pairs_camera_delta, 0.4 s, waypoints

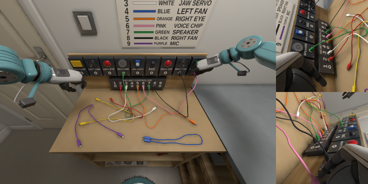R 332 -108 561, 0 25 97, -100 -1 1, 11, tips 15 28 125, 15 66 125, 6 42 73. L -268 -17 431, -24 38 89, -81 42 -40, 11, tips 15 -28 124, 15 -65 126, 7 -43 74. Base. Head 0 46. Camera 493, 0 -70 -72

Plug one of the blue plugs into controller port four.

R: position x=-16 y=+45 z=-59 rotation rx=+0.9 ry=-8.6 rz=-9.0 grip=+1 thumb thumb_x=+0 thumb_y=+0 thumb_z=+0 index index_x=+0 index_y=+0 index_z=+0 middle middle_x=+0 middle_y=+0 middle_z=+0 | L: position x=+0 y=+0 z=+0 rotation rx=-0.3 ry=+0.5 rz=+0.8 grip=-1 thumb thumb_x=+0 thumb_y=-1 thumb_z=+1 index index_x=+0 index_y=+0 index_z=+0 middle middle_x=+0 middle_y=+0 middle_z=+0 | base forward=+0 left=+0 turn_left=+0.0 | head pan=+0.1 tilt=+0.0
